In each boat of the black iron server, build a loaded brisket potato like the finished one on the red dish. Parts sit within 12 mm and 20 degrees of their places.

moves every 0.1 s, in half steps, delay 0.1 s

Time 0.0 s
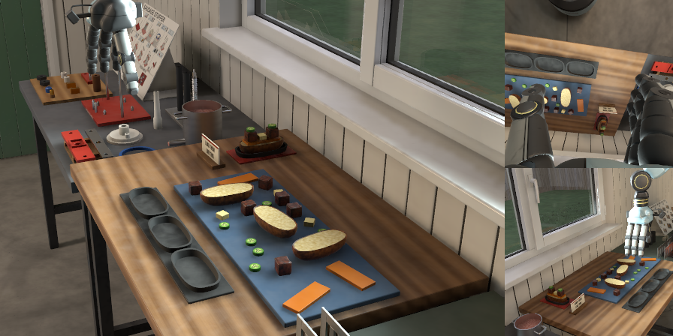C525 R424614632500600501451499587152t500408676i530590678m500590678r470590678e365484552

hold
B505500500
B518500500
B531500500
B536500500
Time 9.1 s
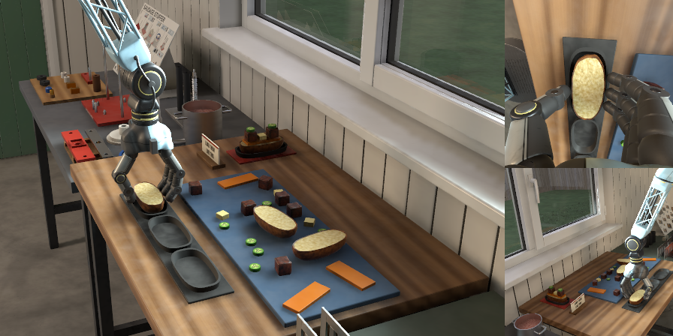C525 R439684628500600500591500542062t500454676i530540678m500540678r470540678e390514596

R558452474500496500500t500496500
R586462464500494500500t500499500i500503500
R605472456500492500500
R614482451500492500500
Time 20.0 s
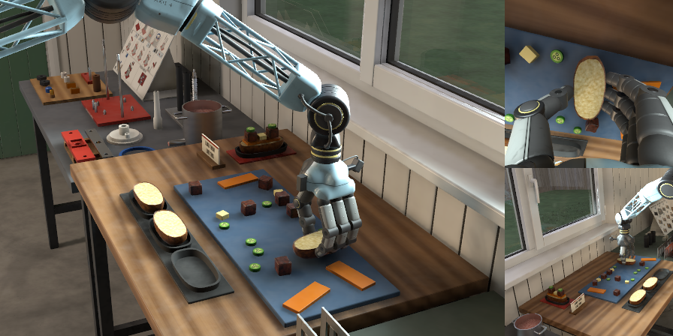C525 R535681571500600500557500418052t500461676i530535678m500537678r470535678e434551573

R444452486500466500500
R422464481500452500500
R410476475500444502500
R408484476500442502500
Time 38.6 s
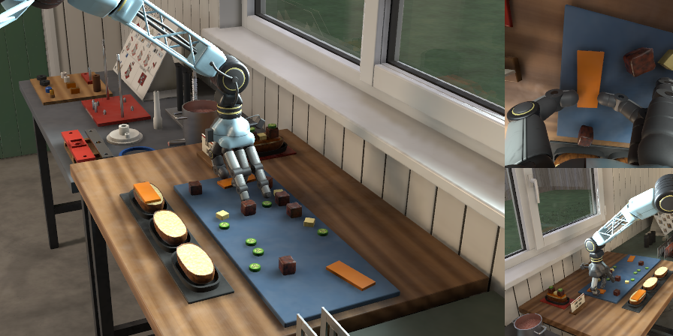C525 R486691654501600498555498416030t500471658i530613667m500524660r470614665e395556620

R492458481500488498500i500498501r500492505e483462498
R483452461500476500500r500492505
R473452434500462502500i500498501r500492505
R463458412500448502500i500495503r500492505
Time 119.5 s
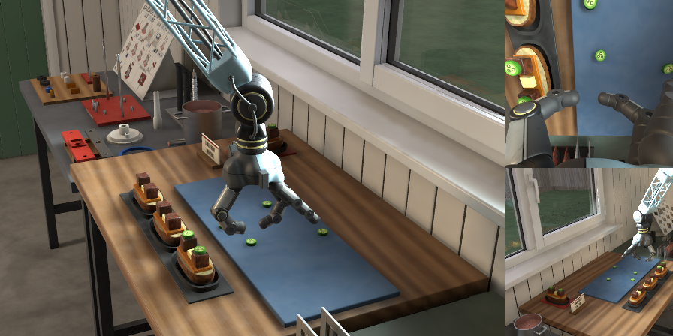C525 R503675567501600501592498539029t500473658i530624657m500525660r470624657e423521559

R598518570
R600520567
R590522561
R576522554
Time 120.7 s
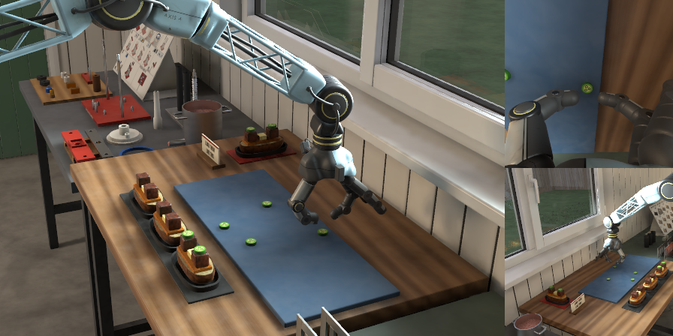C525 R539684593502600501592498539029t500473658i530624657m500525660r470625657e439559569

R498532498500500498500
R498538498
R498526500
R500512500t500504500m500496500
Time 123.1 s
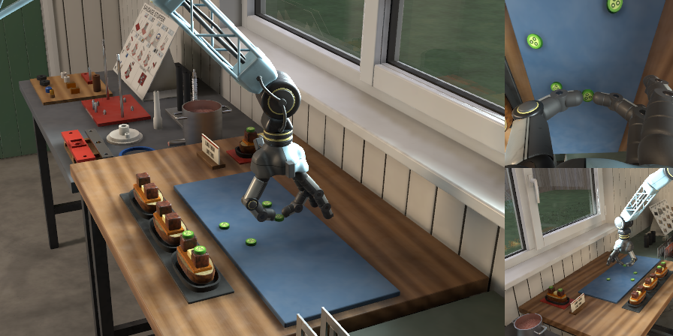C525 R512680590504600501592496539015t500478658i530601673m500516660r470602673e425532572

R393478488
R395480489
R393482490
R393482490
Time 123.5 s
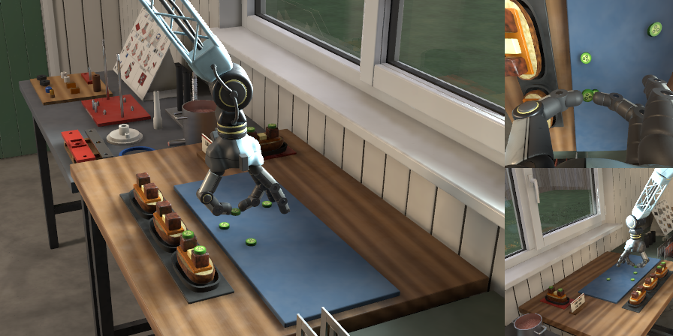C525 R485675587504600501592496539015t500478658i530601674m500516660r470600674e411513570

R397484489
R405488489
R424496491
R445500494500498502500
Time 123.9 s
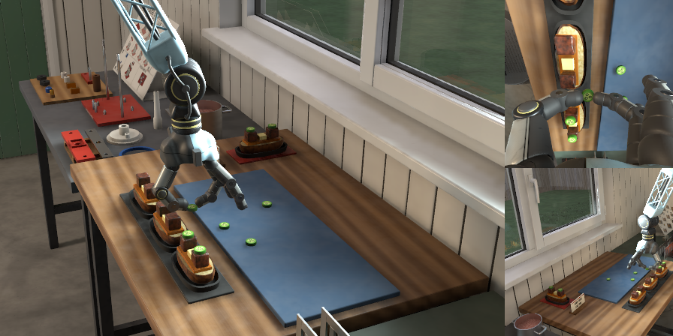C525 R464672585504600501592496539015t500478658i530600674m500516660r470600674e402503569

R469504497
R487502499
hold
hold
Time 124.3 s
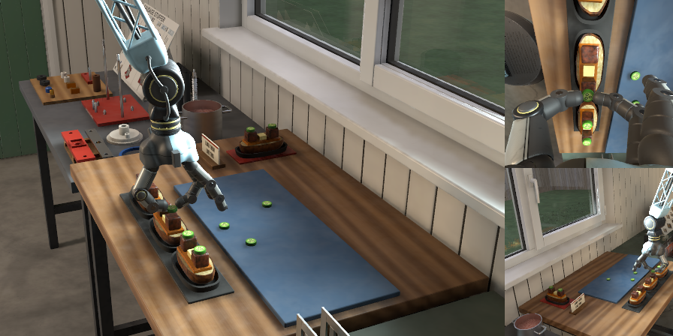C525 R458672584503600501592496540015t500478658i530600674m500516660r470600674e400502568

R502502500
R502510500
R502520502t500502499m500496498
R502518502t500501500m500499500
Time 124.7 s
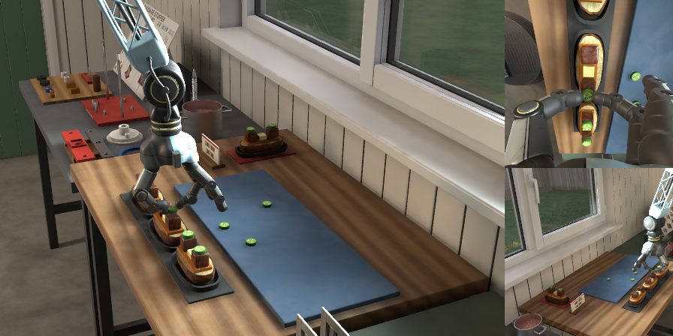C525 R458674584503600501592497540015t500478658i530600674m500516660r470600674e402503569

R502512502t500499500m500501500
R500504500
Rt500498500m500502500
Rt500498500
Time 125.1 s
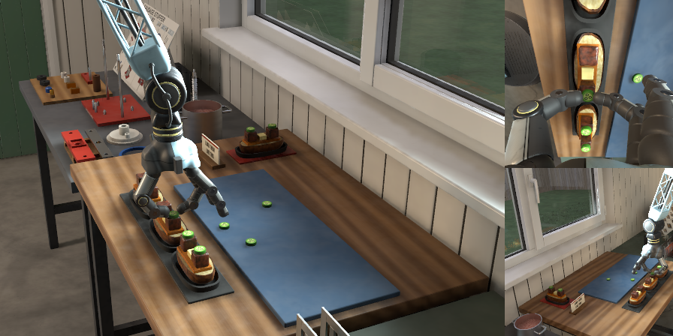C525 R458676584503600501592497540017t500477658i530600674m500518660r470600674e403504569

Rt500496500m500504500
Ri500510494m500505500r500510494
Rt500501500i500515490m500502500r500516490
R504490499t500499500i500519487m500503500r500519488
R512476499t500498500i500515489m500503500r500515489e486490503
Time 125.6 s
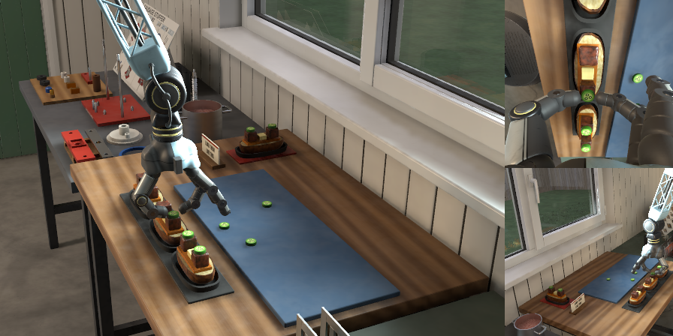C525 R458676584503600501592497540024t500474658i530608670m500522660r470607670e403504569

R538480497i500510492r500510492
R565496497
R587512493i500503497m500501500
R591518494r500502499
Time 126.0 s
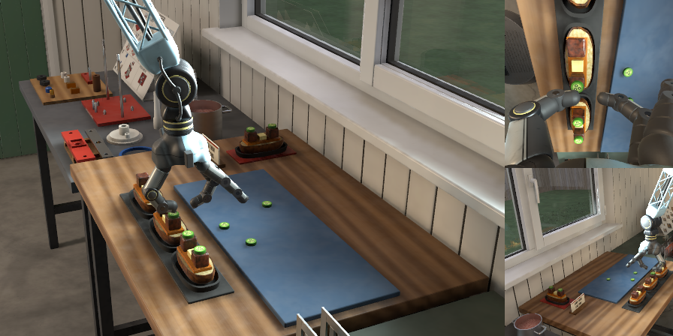C525 R469673584503600501592497540028t500473658i530623658m500524660r470623658e407507569

R591524494
R589526496
R585528495
R575528495r500502498
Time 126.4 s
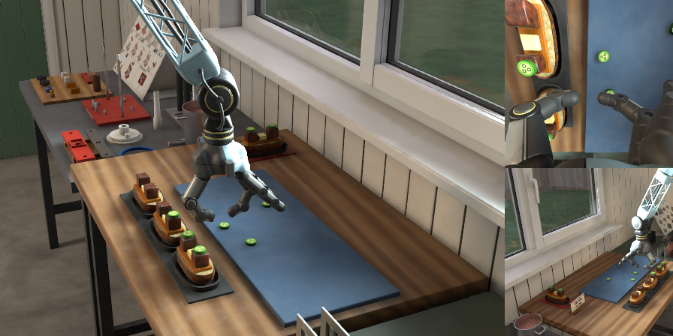C525 R488679583502600501592497540029t500472658i530625657m500525660r470623658e418519568

R556526495
R538522497
R518514498
R506506499
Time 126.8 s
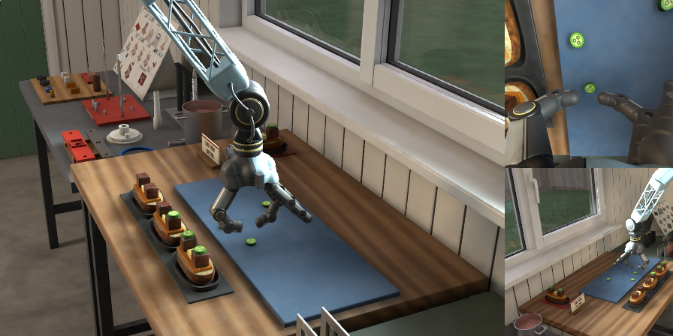C525 R499684582502600501592497540029t500472658i530625657m500525660r470623659e423526568

hold
hold
R498518500
R498536500500502500500
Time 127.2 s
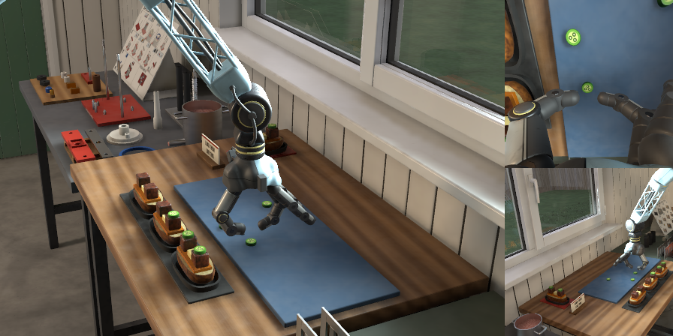C525 R500685582503600501592497540029t500472658i530625657m500525660r470623659e424526568

R498534500
R498520500t500502500m500498500r500502498
R500510500t500505500m500495500
R500506500m500495500
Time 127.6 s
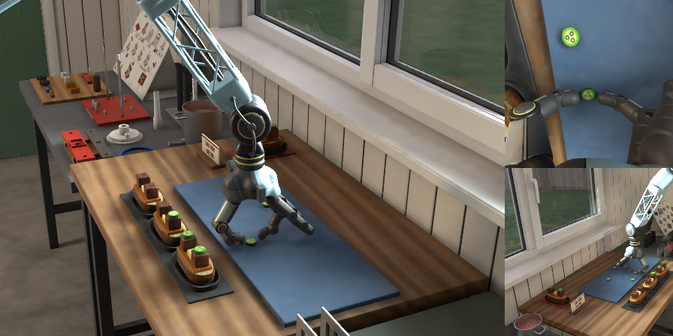C525 R499691582503600501592497539027t500473658i530625657m500524660r470623659e426531569

Rt500504500m500495500
Rt500503500m500495500
Rt500503500m500495500
Rt500503500m500495500
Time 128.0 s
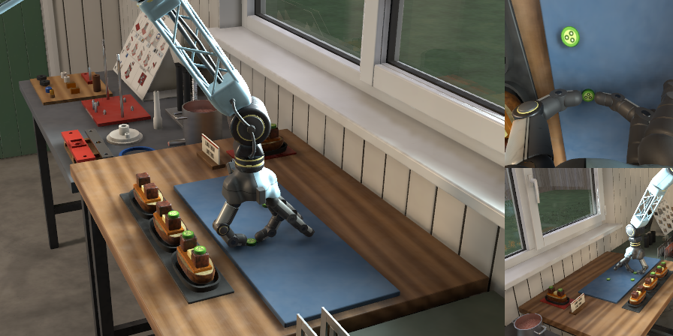C525 R499691582503600501592497539017t500477658i530625657m500518660r470622659e426531569

Rt500500499m500498499r500502498
Rt500501498i500495504m500496497r500499500
Ri500493506m500495497r500495504
Rt500504499i500493506m500495498r500494505
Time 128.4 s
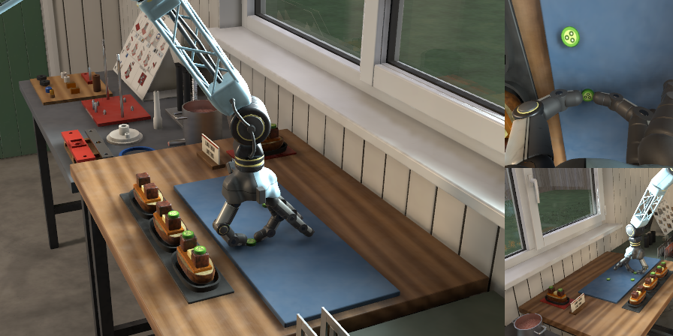C525 R499691582503600501592497539016t500477658i530624657m500517660r470621660e426531569

R500498500i500492506r500496503
R500488500i500492506r500497502
R496474501i500492506
R479460507i500492505
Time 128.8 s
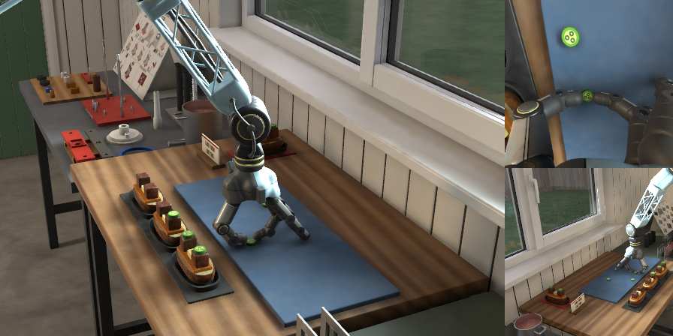C525 R499690582503600501592497539015t500478658i530613666m500516660r470610669e425529568

R456452514i500492505r500502499
R434454523i500493504
R418458529t500503498i500493504
R411464533
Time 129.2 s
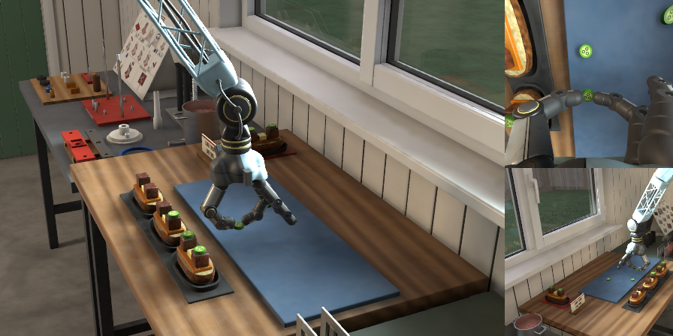C525 R488680586503600502592496539015t500478658i530604672m500516660r470610669e415517570

R407468534
R405474534498500502500
R407478534e440462526
R413484530e444468525
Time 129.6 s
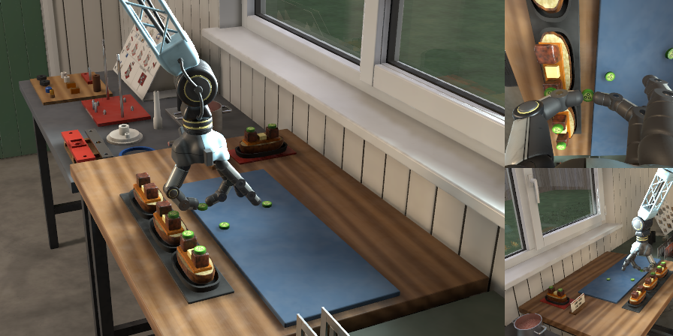C525 R468674593503600501592496539015t500478658i530600674m500516660r470611668e402507575

R420488528
R439496520
R460502513
R479504507
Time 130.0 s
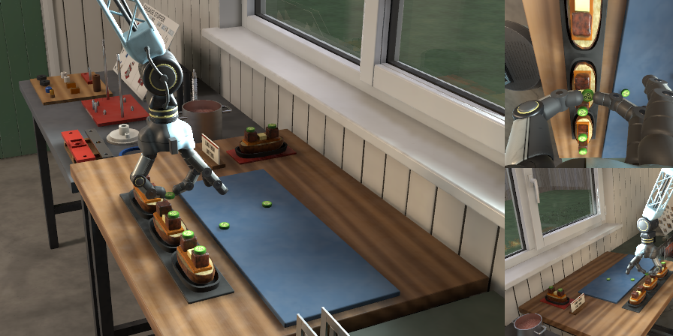C525 R453672598503600501592497539015t500478658i530600674m500516660r470611668e394503578

R495502503
hold
hold
R502512502
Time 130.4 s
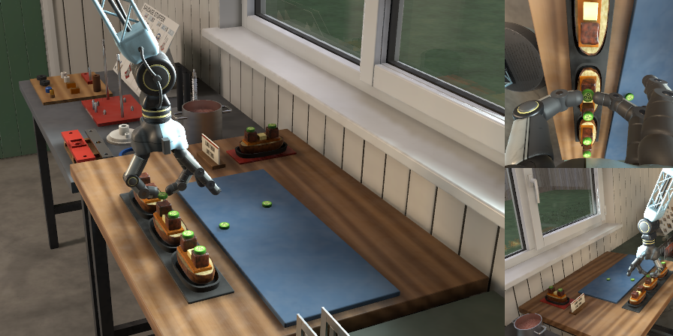C525 R451672599503600501592497539015t500478658i530600674m500516660r470611668e394503579

R502522502t500502499m500496498
R502520502t500501500m500499500
R500512500t500499500m500501500
hold
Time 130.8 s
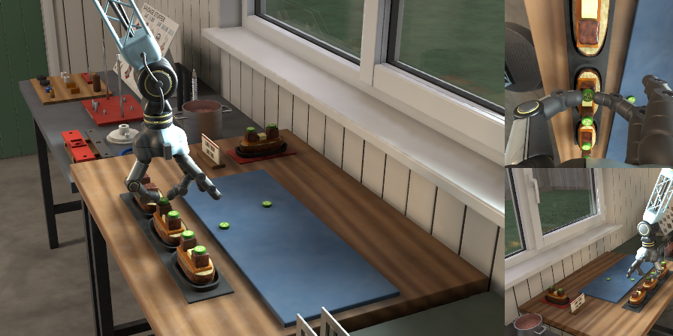C525 R451676599503600501592497539015t500478658i530600674m500517660r470611668e396505580

R500502500t500498500m500502500
Rt500498500
Rt500496500m500504500
Rt500496500i500508495m500506500r500504497
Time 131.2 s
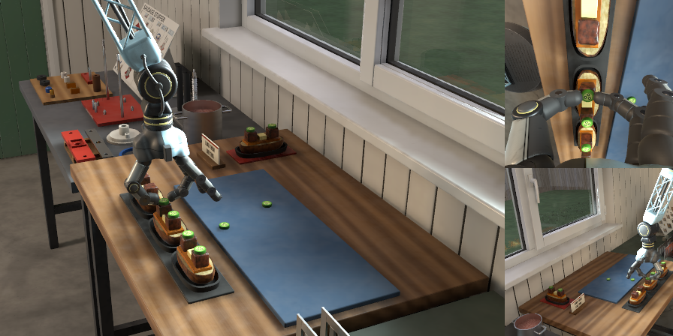C525 R451676599503600501592497539018t500477658i530600674m500518661r470611668e396505580

Rt500501500i500516490m500501500r500509493
R506488499t500499500i500518488m500503500
R512474499t500498500i500515489m500503500r500508493
R539476499i500510492r500506494
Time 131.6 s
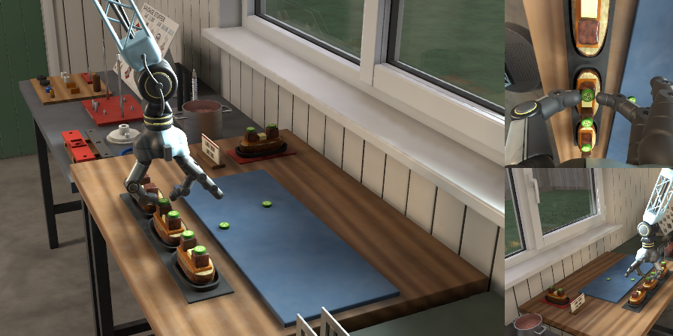C525 R452675599503600501592497539024t500475658i530616664m500522661r470619662e395504579

R572494500t500498500r500505495
R594514499i500504497
R598522500
R590530500
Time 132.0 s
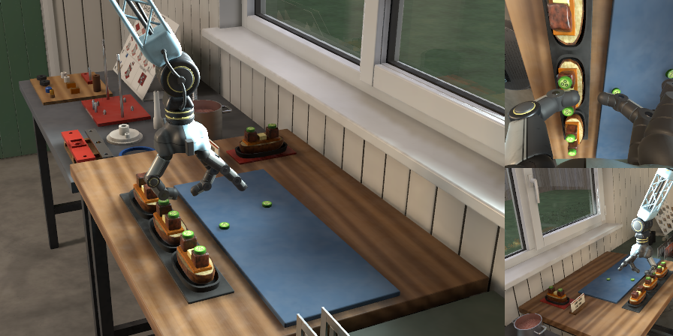C525 R468674599502600501592498539029t500473658i530624657m500525661r470624657e404511579

R580538500
R560540501
R535536500
R515524501
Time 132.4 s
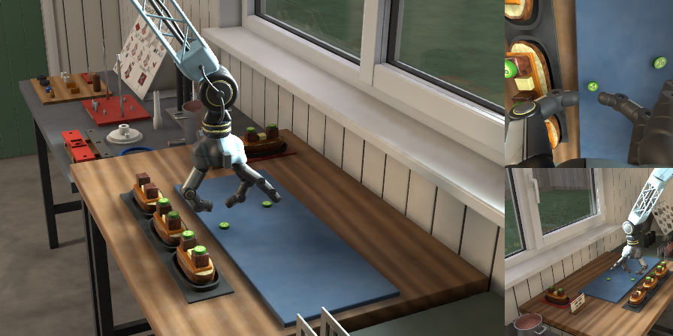C525 R484682599502600501592498539029t500473658i530625657m500525661r470624657e414522579

hold
hold
hold
hold
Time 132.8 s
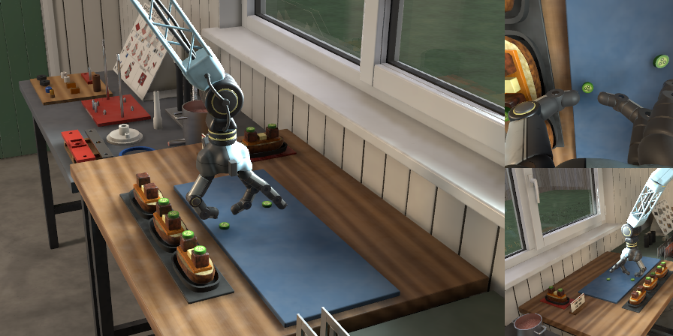C525 R485684599502600501592497539029t500473658i530625657m500525661r470624657e415523579

R500520500
R498536500
R498534500
R500520500t500502500m500498499
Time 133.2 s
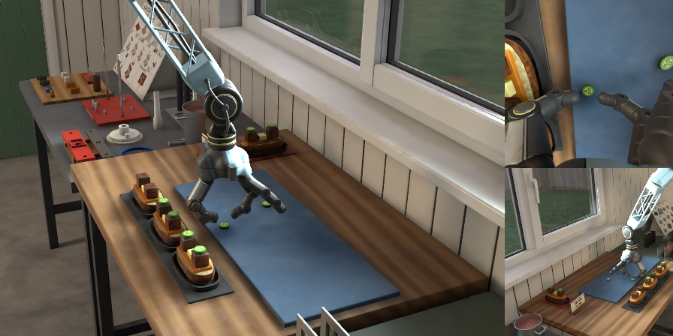C525 R484689599502600501592497539029t500473658i530625657m500525661r470624657e417527580

R500508498t500506500m500494499
R500504500
R500502500m500495500
Rt500503500m500495500
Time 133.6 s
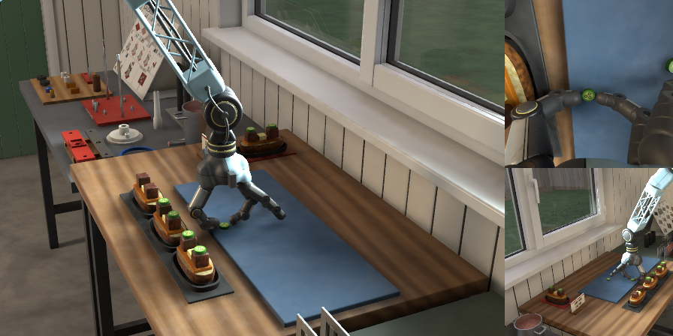C525 R484691599502600501592497539019t500477658i530625657m500520660r470624657e417528580

Rt500502500m500495500
Rt500503500m500495500
Rt500500499m500498499r500499501
Rt500501498i500496504m500496497r500496504
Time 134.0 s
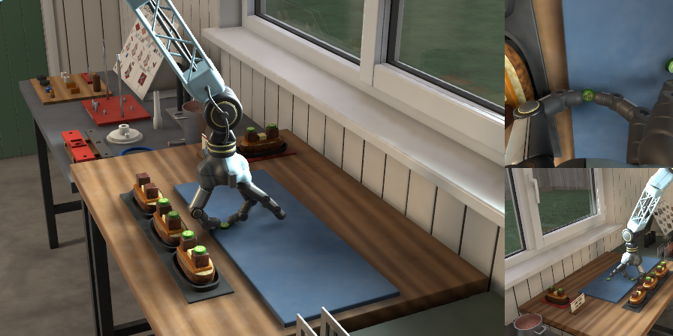C525 R484691599503600501592497539015t500478659i530625657m500517661r470624657e417528580

Ri500492507r500493506
Rt500504498i500491508m500495498r500492506
R500498500i500492506r500492506
R500488500i500494504r500492506
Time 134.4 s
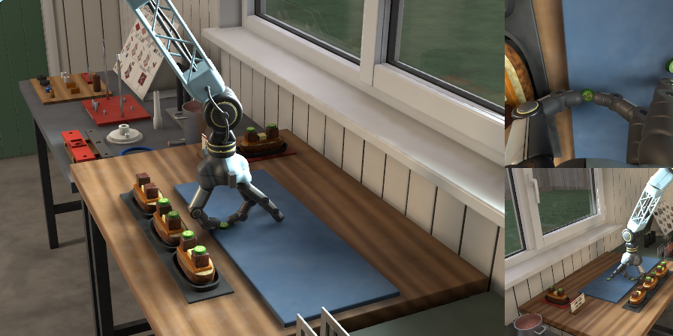C525 R484691599503600501592497539015t500478658i530618663m500516659r470618662e417528580

R496474501i500495503r500492505
R481460508i500494504r500492505
R463450517i500493505r500492505
R441448528
